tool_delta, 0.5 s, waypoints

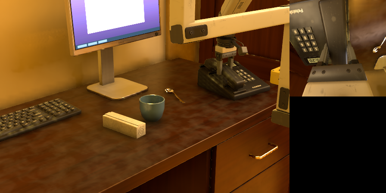R 285 515 1603, 0 100 0, -83 0 -56, 40. Camera 1352, 0 36 93, 100 1 0

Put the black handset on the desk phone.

R497501510500500500490
